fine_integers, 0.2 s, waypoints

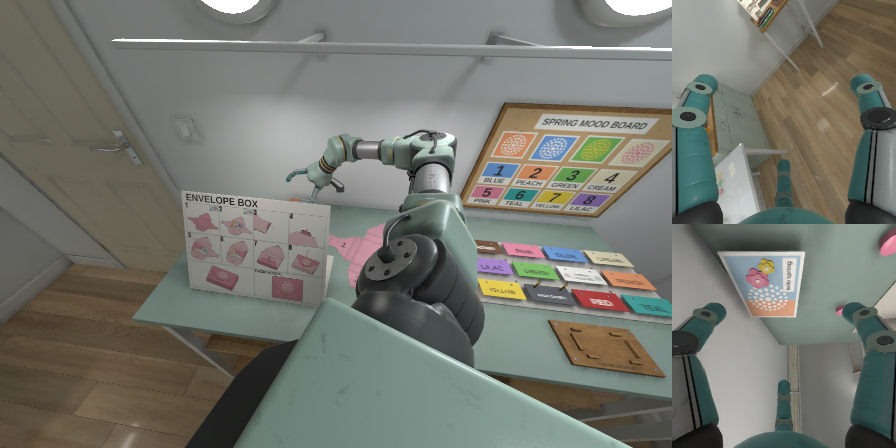R 488 -631 131, 58 9 -81, 26 92 28, 132, tips 0 -74 146, 64 37 147, -64 37 147. L 228 592 469, 83 23 -51, 15 -97 -19, 142, tips 0 82 147, 71 -41 147, -71 -41 147. Base. Head -62 44. Camera 62 -74 631, 34 -64 -69, -88 -47 0
48796,-63061,13138,4476,24955,2635,13244,0,-7386,14644,6442,3720,14665,-6445,3719,14664,22836,59187,46888,-25366,-542,-14053,14210,0,8202,14656,7108,-4106,14653,-7110,-4103,14653,0,0,0,-10833,7663

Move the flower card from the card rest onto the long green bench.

49066,-63998,11317,4319,25001,2696,13209,0,-7377,14649,6408,3691,14611,-6411,3691,14610,22819,59188,46888,-25365,-548,-14068,14210,0,8202,14656,7109,-4107,14652,-7111,-4103,14652,1,0,1,-10816,7663
